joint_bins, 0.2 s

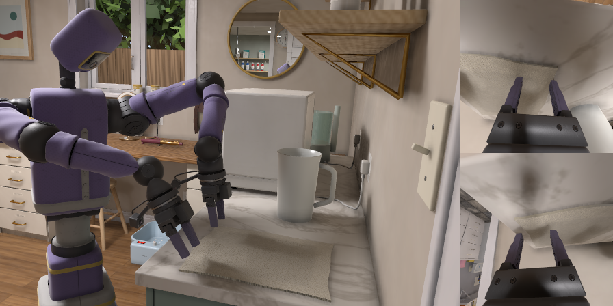R joints 91 -14 -106 54 -101 47 -147, 440 179 922, 38 37 -85, -69 72 0, 45. L joints -34 125 7 116 90 -46 88, 325 306 921, 12 12 -99, -69 72 0, 45. Torso joints 369. Camera 1111 -112 1280, -85 48 -21, 49 87 4

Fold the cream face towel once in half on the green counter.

127 127 128 126 128 128 127 169 127 128 128 127 128 129 128 169 128
